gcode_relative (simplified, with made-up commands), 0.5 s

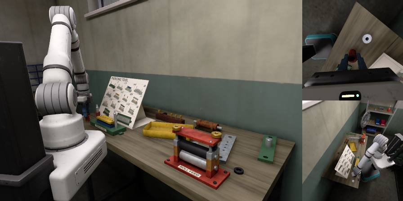R 513 181 46, 0 0 -100, 100 5 0, 27. Base. Camera -494 -453 402, 95 20 -25, 20 -98 -5

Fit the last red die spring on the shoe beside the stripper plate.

G91 G1 X-9.0 Y-6.7 Z28.3 A0.0 B0.0 C-2.3 S0.0
